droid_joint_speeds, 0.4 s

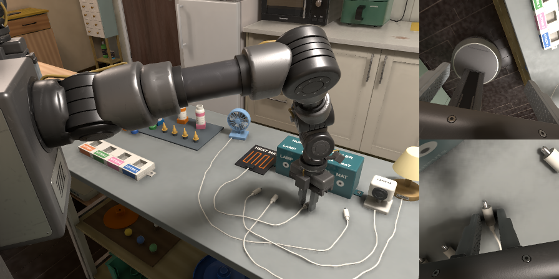R joints 49 107 -104 87 -37 13 -35, 115 -754 14, 0 0 -100, -94 -35 0, 24. L joints 140 -6 -105 103 -56 44 -154, 383 -54 366, 0 0 -100, 0 -100 0, 110. Torso joints 737. Base. Camera -495 -328 665, 83 -21 -52, -27 -96 -5

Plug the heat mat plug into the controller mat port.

[0.00, 0.00, 0.00, -0.01, 0.00, 0.01, 0.00, 1.00, 0.00, 0.00, 0.00, 0.00, 0.00, 0.00, 0.00, 0.00, 0.000, 0.000, 0.000, 0.000]
